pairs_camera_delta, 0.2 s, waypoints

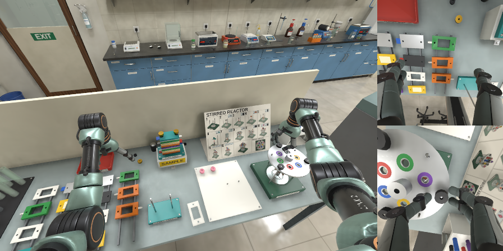R 464 98 785, 0 74 67, -48 -59 65, 31, tips 0 -25 145, 12 24 146, -12 24 146. L -331 164 698, 0 74 68, 98 -15 16, 126, tips 0 75 145, 12 -74 147, -12 -74 147. Base. Head -12 42. Camera 795, 0 -74 -67

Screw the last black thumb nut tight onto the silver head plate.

R: position x=+1 y=+0 z=+1 rotation rx=-0.1 ry=-22.6 rz=-20.5 grip=-1 thumb thumb_x=+0 thumb_y=+1 thumb_z=+0 index index_x=+0 index_y=+1 index_z=+0 middle middle_x=+0 middle_y=+0 middle_z=+0 | L: position x=+0 y=+0 z=+0 | base forward=+0 left=+0 turn_left=+0.0
